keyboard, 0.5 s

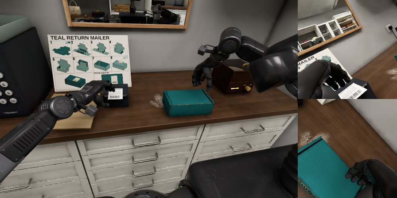R 260 340 601, 10 97 -22, -35 24 90, 70, tips 15 4 124, 21 89 126, 4 90 126, -12 90 122, -27 92 108. L -144 372 525, 37 75 55, -21 64 -74, 51, tips 15 -14 125, 21 -81 126, 4 -80 125, -13 -81 122, -27 -81 109. Base. Camera 485, 3 58 82, 100 -6 0

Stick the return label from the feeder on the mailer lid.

R> d5 r4 w6 k6 q2 l2 z2 thumb 0 -1 0 index 0 1 0 ring 0 1 0 little 0 1 -1 L> a22 f29 w6 i5 e1 j6 x14 thumb 0 -6 0 index 0 6 0 middle 0 3 0 ring 0 5 0 little 0 5 0
